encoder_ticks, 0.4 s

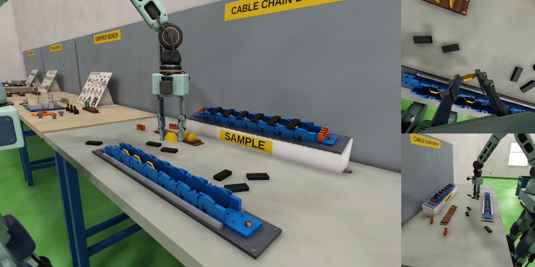R joints -3 34 -24 113 23 37 -68, 462 -123 94, 1 1 -100, 55 -84 0, 45. Torso joints 426. Base. Camera 39 -666 282, 69 68 -26, 70 -71 2
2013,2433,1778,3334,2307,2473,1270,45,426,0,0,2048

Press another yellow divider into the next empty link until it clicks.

2093,2396,1715,3419,2347,2452,1333,35,426,0,0,2048
